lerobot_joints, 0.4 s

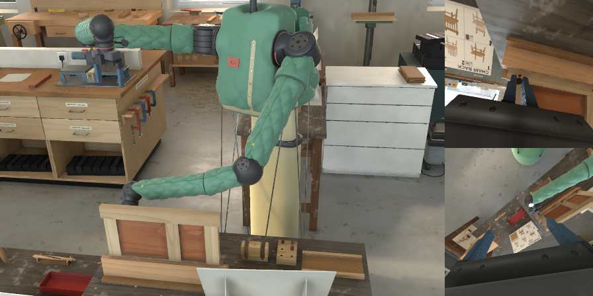R joints 97 61 -78 120 -78 104 -119, 640 -298 675, 0 0 -100, 0 100 0, 110. L joints 49 2 -88 69 -5 -87 104, 828 -148 105, 75 35 -57, -42 91 0, 11. Torso joints 924. Base. Camera 1814 1067 1231, -73 -53 -44, -57 82 -4
{"right_j1.pos": 96.7, "right_j2.pos": 60.9, "right_j3.pos": -78.0, "right_j4.pos": 120.5, "right_j5.pos": -78.4, "right_j6.pos": 103.6, "right_j7.pos": -118.8, "right_grip.pos": 100, "left_j1.pos": 48.9, "left_j2.pos": 2.4, "left_j3.pos": -87.8, "left_j4.pos": 69.4, "left_j5.pos": -4.7, "left_j6.pos": -86.9, "left_j7.pos": 104.5, "left_grip.pos": 10, "t1.pos": 924.2, "forward.pos": 0.0, "left.pos": 0.0, "turn_left.pos": 0.0}

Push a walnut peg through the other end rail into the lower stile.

{"right_j1.pos": 96.7, "right_j2.pos": 61.0, "right_j3.pos": -78.0, "right_j4.pos": 120.4, "right_j5.pos": -78.4, "right_j6.pos": 103.6, "right_j7.pos": -118.9, "right_grip.pos": 100, "left_j1.pos": 48.3, "left_j2.pos": 2.5, "left_j3.pos": -87.5, "left_j4.pos": 67.4, "left_j5.pos": -5.0, "left_j6.pos": -84.7, "left_j7.pos": 104.9, "left_grip.pos": 0, "t1.pos": 924.2, "forward.pos": 0.0, "left.pos": 0.0, "turn_left.pos": 0.0}
